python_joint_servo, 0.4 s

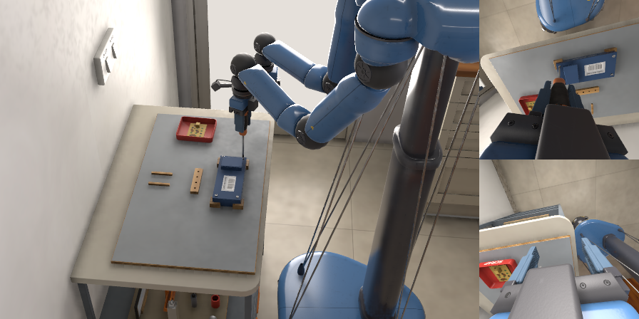R joints 46 -4 100 0 -96 49, 312 -453 102, 0 0 -100, -100 8 0, 86. L joints -53 24 80 0 -104 -155, 383 -183 194, 0 0 -100, 46 89 0, 33. Torso joints 829. Base. Camera 376 1392 1468, 1 -74 -67, -100 -1 0
right.servo_j([0.798, -0.068, 1.744, 0.000, -1.678, 0.856])
right.gripper.move(0.086)
left.servo_j([-0.922, 0.423, 1.390, -0.001, -1.812, -2.701])
left.gripper.move(0.033)
torso.move(0.829)
base.move(0.000, 0.000, 0.000)

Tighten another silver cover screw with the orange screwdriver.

right.servo_j([0.798, -0.068, 1.743, 0.000, -1.677, 0.856])
left.servo_j([-0.920, 0.420, 1.396, -0.002, -1.814, -1.782])
left.gripper.move(0.000)
